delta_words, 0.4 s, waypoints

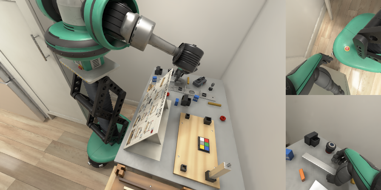R 279 638 818, -24 97 6, 18 -2 98, 46, tips 15 16 124, 21 77 126, 4 77 125, -13 78 122, -28 80 109. L -418 967 857, -46 76 -45, -65 -64 -41, 96, tips 15 12 123, 21 -106 124, 4 -106 125, -13 -107 122, -28 -104 102. Base. Camera 1484, 2 72 70, 100 -3 0

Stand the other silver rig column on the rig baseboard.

R left 3 down 27 near 1 cw 1 close 31t500517500i500485500m500483500r500483500l500482500 L right 0t500500500i500500500m500500500 B500500500
